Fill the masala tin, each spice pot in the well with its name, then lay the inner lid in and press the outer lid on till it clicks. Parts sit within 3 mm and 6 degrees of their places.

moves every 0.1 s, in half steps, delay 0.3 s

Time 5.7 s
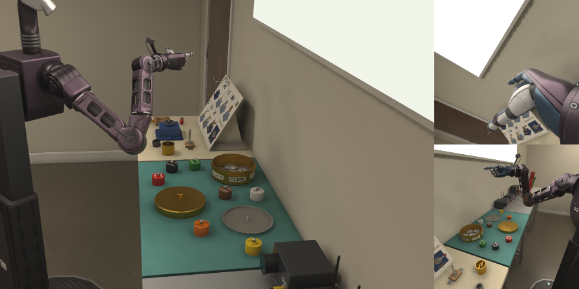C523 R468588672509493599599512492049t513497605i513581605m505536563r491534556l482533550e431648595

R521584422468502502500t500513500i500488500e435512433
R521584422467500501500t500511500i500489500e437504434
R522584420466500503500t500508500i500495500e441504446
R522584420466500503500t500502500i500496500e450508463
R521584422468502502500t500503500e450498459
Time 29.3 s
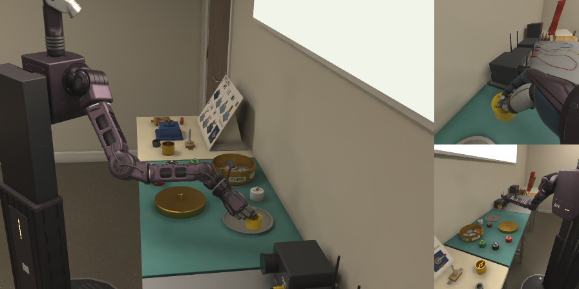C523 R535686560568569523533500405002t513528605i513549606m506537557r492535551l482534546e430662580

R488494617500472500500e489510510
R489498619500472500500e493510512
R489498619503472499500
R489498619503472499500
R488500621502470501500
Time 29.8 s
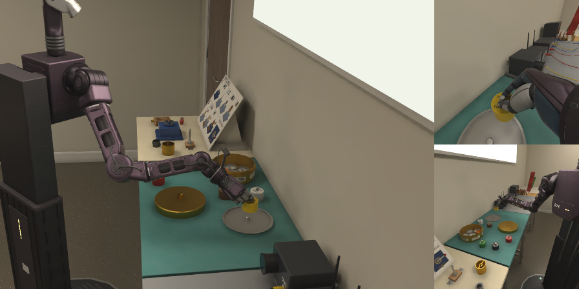C523 R533684584562570535550499413002t513528605i513549606m506537557r492535551l482534546e427665583

R490500622500470500500
R488500621500472500500
R489498619500472500500e518504525
R489498619500472500500e522500525
R491498620500470500500e526500527
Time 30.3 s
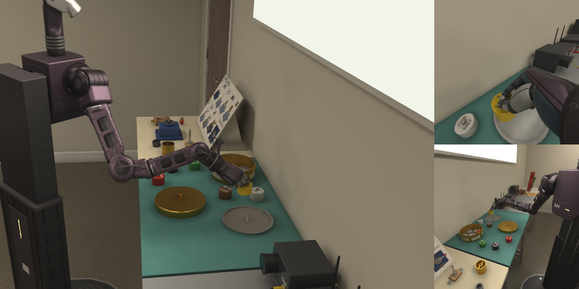C523 R531684613553569549569500427002t513528605i513549606m506537557r492535551l482534546e428668590

R489500619500472500500e526500534
R489500619502472501500
R488498621502472501500
R489498619500472500500
R490498618500472500500
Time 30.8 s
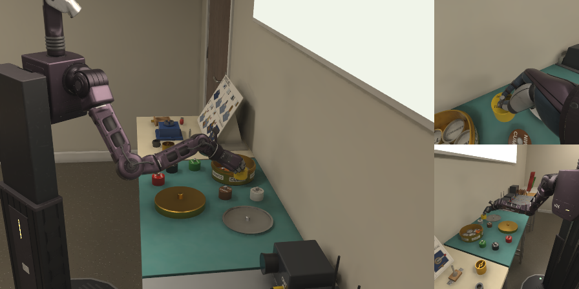C523 R528684642540570560583500445002t513528605i513549606m506537557r492535551l482534546e433669598

R489500615500472500500
R489500608502474501500
R490500599500476500500
R491500588501478498500
R491504576501482498500
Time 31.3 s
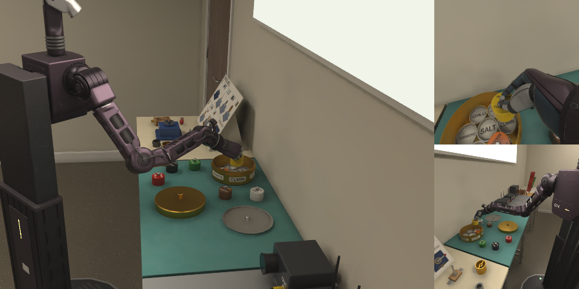C523 R526685671525570567594500465002t513528605i513549606m506537557r492535551l482534546e440668611

R491510565502484501500
R492512551500488500500
R493514538500492500500
R496510526
R497508517500498500500t502506498
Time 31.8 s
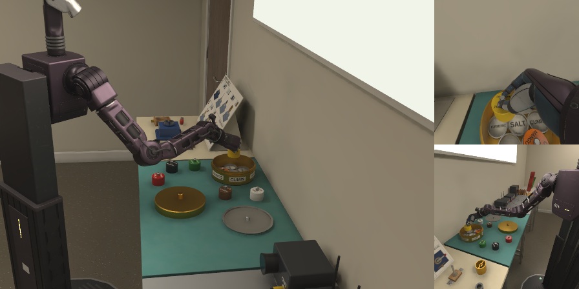C523 R524686691513569571598501481002t513528605i513549606m506537557r492535551l482534546e444666621

hold
R496502502
hold
hold
hold
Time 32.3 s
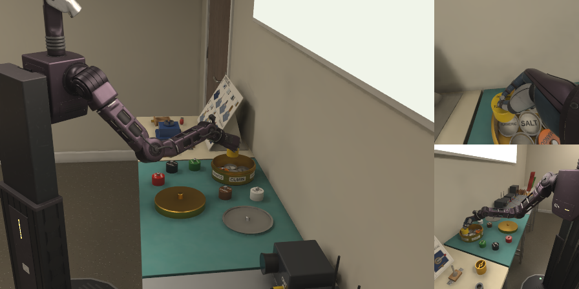C523 R524689696512569571599500484002t513528605i513549606m506537557r492535551l482534546e444666624

hold
hold
R497498498
hold
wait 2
R492514498499500497500
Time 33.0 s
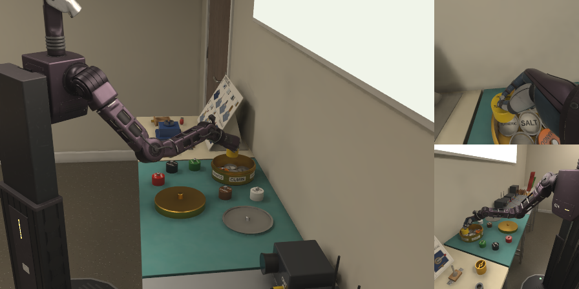C523 R524689695512569571599500484002t514528605i513549606m506537557r492535551l482534546e444666624

R489532496
R487548495499500495500
R489552498499500495500e487510499
R491550499499500495500
R496542500
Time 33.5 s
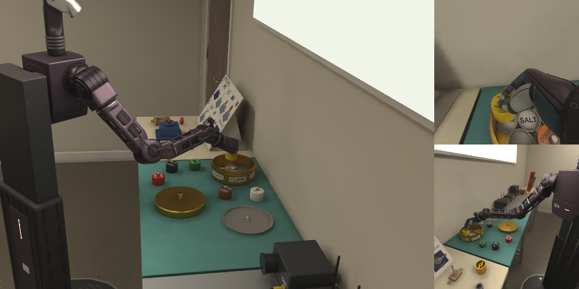C523 R523694695513569571599498484002t514528605i513549606m506537557r492535551l482534546e442668623

R498532499
R497522501
R497512501
hold
hold
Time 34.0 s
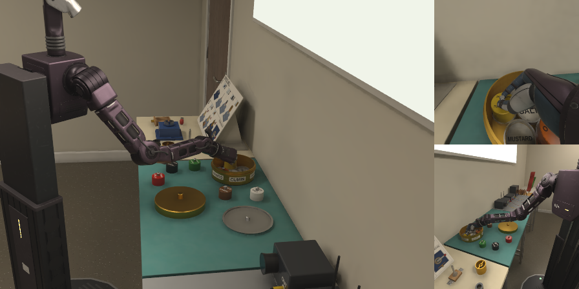C523 R522704694514570570599496484002t514528605i513549606m506537557r492535551l482534546e440669624

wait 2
Rt500503499i500497499
Rt500501500i500501500
Rt500498500i500502500
Rt500496500i500504500
Rt500493500i499508500m500500501r500500501l500500501
Rt499495500i499506500m500500502r500500502
Rt499498500l500500501
Rm500500502r500500502l500500501
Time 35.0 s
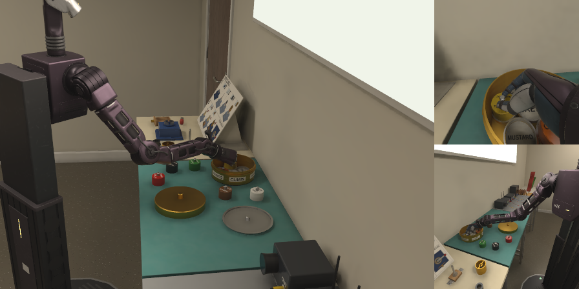C523 R522704694514570570599496484007t514525605i513552606m506537557r492535551l482534546e440669625

Rm500500502l500500501
Rr500500502l500500501
R497486501m500500502r500499502l501499503
R497464501
R490444494500494500500l500500501
R471434483497480501500
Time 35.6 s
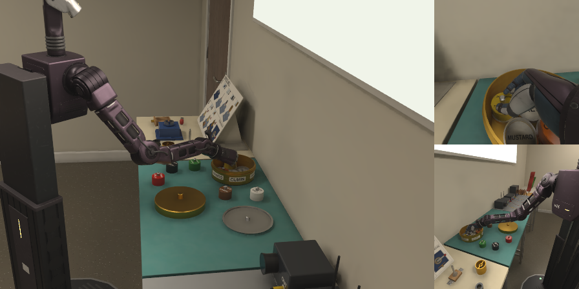C523 R522704694514570570599496484013t513522605i513557606m506537561r492535555l482534549e440669625

R450446470496466500500
R430470461496458500500l500499500
R420490454497456501500
R414498453497456501500e511452385
R414498453497454501500
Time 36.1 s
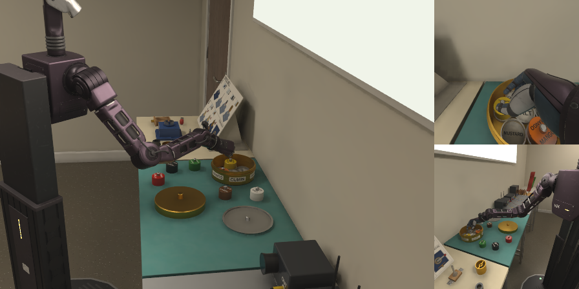C523 R514692690502571570600496501013t513522605i512557606m506537562r492534555l482533550e443666609

R414500453497454501500
R416500454497456501500
R416500454497456501500
R416498454497454501500
R417498455496454502500e537394454
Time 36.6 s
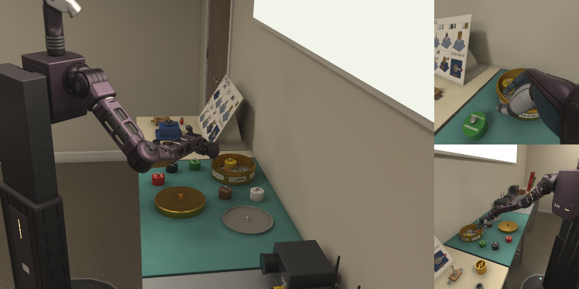C523 R493692678478573565593496536013t513522605i512557606m506537562r492534555l482532550e445652585

R418498453495456501500e517422464
R416500457496456500500e489462463
R415498459497456501500
R419500461497458501500
R425504462497460501500
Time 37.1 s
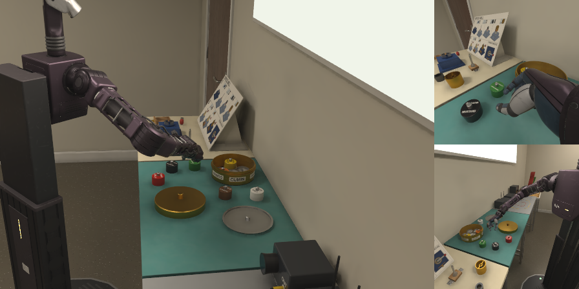C523 R473692667456575550574498567013t513522605i512557606m506537562r492534555l482532550e450633574

R434510465497464501500
R446514473497470501500
R458516480500478500500
R471518487500486500500
R482516491
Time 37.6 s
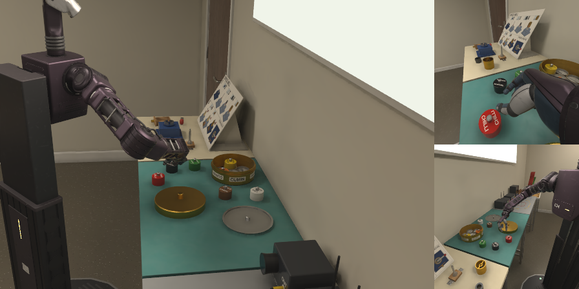C523 R456694657443576533550500587013t513522605i512557606m506537562r492534555l482532550e443634568

R489510496
hold
hold
hold
hold
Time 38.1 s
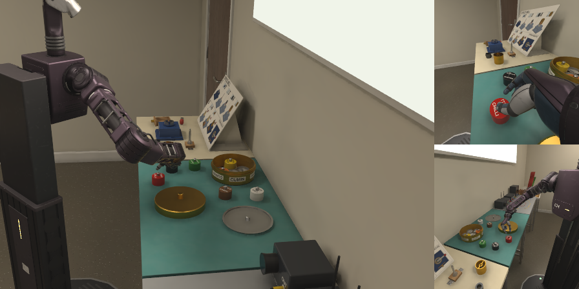C523 R451697655441576529545500589013t513522605i512557606m506537562r492534555l482532550e441637567

hold
hold
hold
R500502504
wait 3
R497512505500498500500
R495526509
R492534509
R490532508498500499500
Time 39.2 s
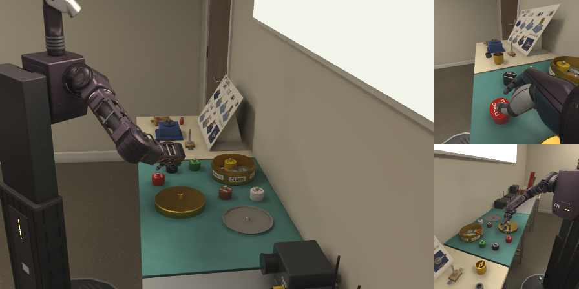C523 R451697655441576529545500589013t513522605i512557606m506537562r492534555l482532550e441638568

R491528507
R492522505
R495514504
hold
Ri500499500
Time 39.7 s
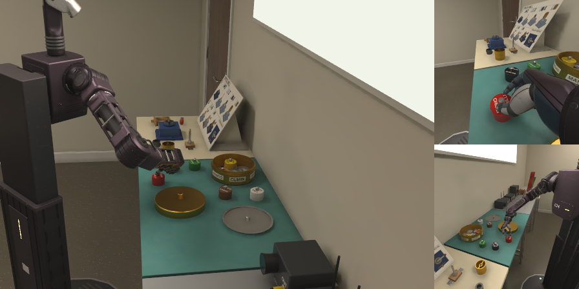C523 R450704657441576528544500590013t513522605i512557606m506537562r492534555l482532550e439644570

Ri500499499
hold
Rt500506500i501493500
Ri500496500
Rt499506500i500495500
Rt499506500i500494500
Rt499506499
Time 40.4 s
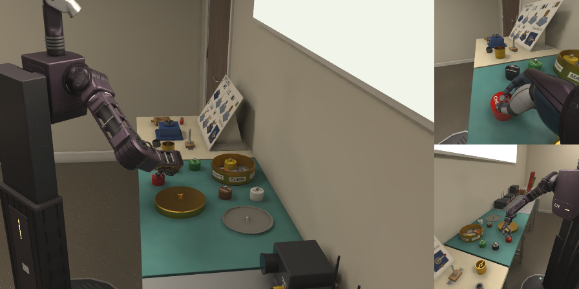C523 R449706657441576528544500590007t514525605i513553606m506537562r492534555l482532550e439644570

R499500502t499501499
R499490502t500506498i501495498r500500499
R499470502t500507498i501494498m500500498r500500498l501501498e514472492
R502442504t501508498m500500497r500500497e526448488
R509418505i501494498
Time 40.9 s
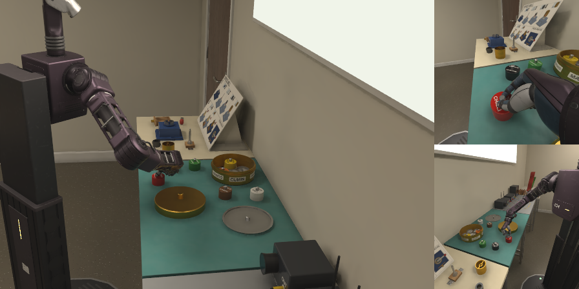C523 R449705657441576528544500590003t513527605i513549606m506537562r492534555l482532550e439644570

R521416512m500500497r500500498l500500498
R535434519
R537458520
R523480512
hold
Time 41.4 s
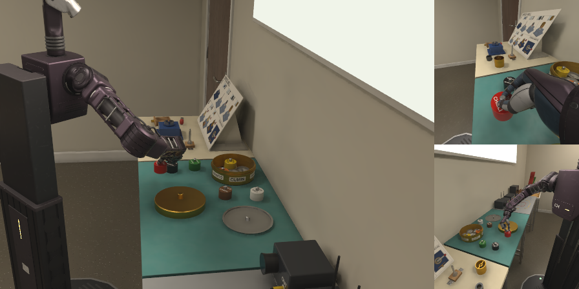C523 R453689658442576528544500590002t513528605i513549606m506537558r492534552l482533547e446631568

hold
hold
hold
R517496510500508500500
R541492517500518500500
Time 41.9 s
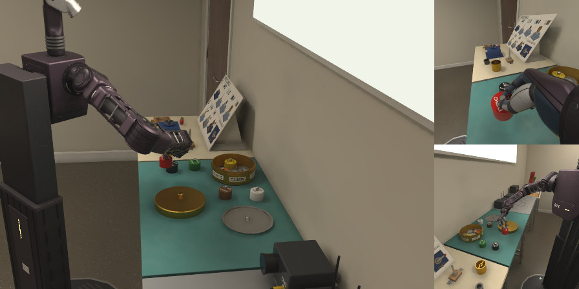C523 R456687659441576528544500590002t513528605i513549606m506537557r492534552l482533546e447630570

R562488525500530500500
R575490531500536500500e525484520
R580492534500540500500
R583494533501540498500
R583496533501542498500
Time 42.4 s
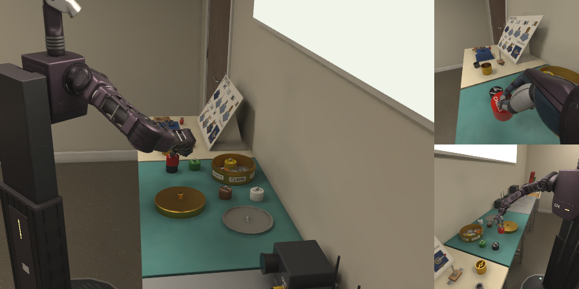C523 R467685664446576538558501581002t513528605i513549606m506537557r492534552l482533546e450629572

R583496533499542497500
R583498536498542499500
R583498536500540500500t502507498i501493498r499501499
R582500535500540500500
R581500532499542497500
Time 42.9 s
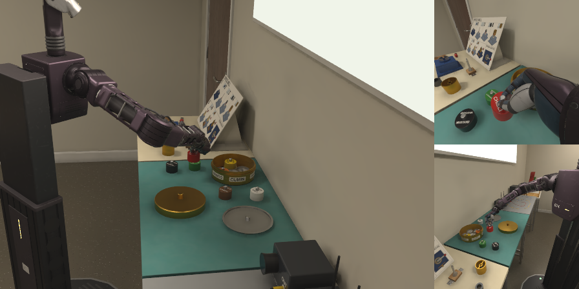C523 R488684672462576553582500558002t513528605i513549606m506537557r492534552l482533546e456629579

R582500535499542497500
R583500536499542497500
R583500536500542500500
R582500535500542500500
R575502534498540499500
